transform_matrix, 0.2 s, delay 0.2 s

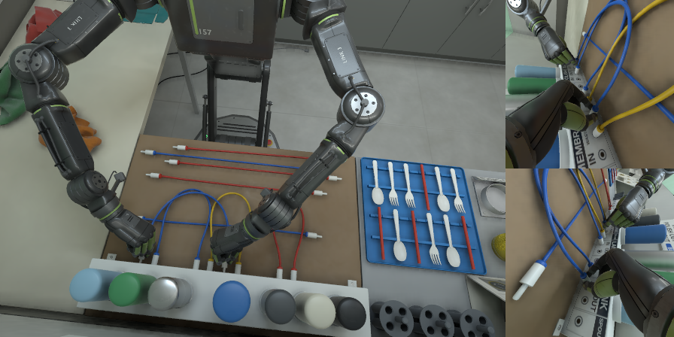R 658 -156 39, 62 -4 -79, 6 100 -1, 0, tips 14 39 124, 16 61 126, 6 44 67, -10 40 60, -21 38 54. L 654 70 42, 59 -2 -81, 2 100 -1, 0, tips 16 -36 124, 16 -58 126, 7 -45 63, -10 -43 57, -20 -38 54. Base. Camera 720 125 810, -40 -1 -92, -10 99 3
right matrix: -0.785 0.059 0.617 0.658 0.041 0.998 -0.043 -0.156 -0.618 -0.009 -0.786 0.039; gripper: 0.000; thumb: 0.014 0.039 0.124; index: 0.016 0.061 0.126; middle: 0.006 0.044 0.067; ring: -0.010 0.040 0.060; little: -0.021 0.038 0.054
left matrix: -0.807 0.021 0.590 0.654 0.013 1.000 -0.019 0.070 -0.591 -0.008 -0.807 0.042; gripper: 0.000; thumb: 0.016 -0.036 0.124; index: 0.016 -0.058 0.126; middle: 0.007 -0.045 0.063; ring: -0.010 -0.043 0.057; little: -0.020 -0.038 0.054
base: 0.000 0.000 0.000

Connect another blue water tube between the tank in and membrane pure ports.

right matrix: -0.786 0.033 0.617 0.663 0.021 0.999 -0.026 -0.157 -0.618 -0.008 -0.786 0.039; thumb: 0.018 0.067 0.111; index: 0.020 0.034 0.115; middle: 0.006 0.044 0.066; ring: -0.010 0.041 0.059; little: -0.020 0.038 0.054
left matrix: -0.805 0.048 0.591 0.660 0.039 0.999 -0.028 0.072 -0.592 0.001 -0.806 0.043; thumb: 0.018 -0.063 0.112; index: 0.021 -0.030 0.112; ring: -0.011 -0.043 0.056; little: -0.019 -0.038 0.055
